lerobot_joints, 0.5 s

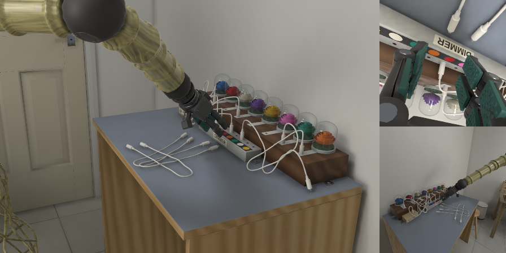R joints 97 41 55 104 -144 -30 -107, 850 -112 84, 62 34 -71, -47 88 1, 51. Torso joints 718. Base. Camera 460 -1413 591, 22 91 -35, 97 -23 1
{"j1.pos": 96.8, "j2.pos": 40.7, "j3.pos": 55.3, "j4.pos": 104.0, "j5.pos": -143.7, "j6.pos": -30.1, "j7.pos": -106.8, "grip.pos": 45, "t1.pos": 718.3, "forward.pos": 0.0, "left.pos": 0.0, "turn_left.pos": 0.0}

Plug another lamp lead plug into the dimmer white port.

{"j1.pos": 92.9, "j2.pos": 40.0, "j3.pos": 56.1, "j4.pos": 101.9, "j5.pos": -148.0, "j6.pos": -29.5, "j7.pos": -104.6, "grip.pos": 20, "t1.pos": 718.3, "forward.pos": 0.0, "left.pos": 0.0, "turn_left.pos": 0.0}
